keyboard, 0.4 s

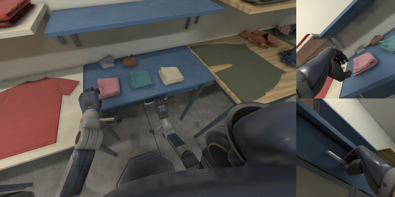R 51 644 414, -29 21 93, -7 -98 20, 0, tips 15 42 123, 22 51 125, 5 50 123, -12 54 121, -28 58 110. L -247 450 309, -21 74 64, 22 67 -71, 30, tips 15 -24 124, 21 -70 125, 4 -69 125, -12 -70 121, -27 -71 109. Base. Head -18 56. Camera 1351, 0 83 56, 100 0 0

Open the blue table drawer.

R> d3 s9 L> x1
